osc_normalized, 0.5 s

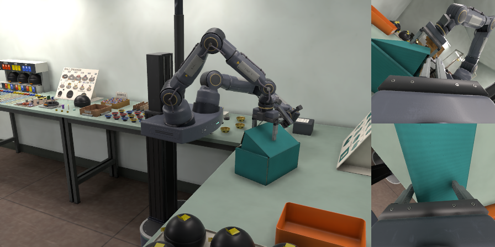R 498 -101 959, 0 0 -100, 96 -27 0, 97. L 491 75 989, -13 -98 16, -72 20 67, 12. Base. Camera 958 -1512 1475, -51 81 -30, 85 53 -1

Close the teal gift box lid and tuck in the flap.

[-0.083, 0.023, -0.110, -0.043, -0.179, -0.002, -0.86, 0.000, 0.000, 0.000, 0.000, 0.000, 0.000, 0.77, 0.000, 0.000, 0.000]
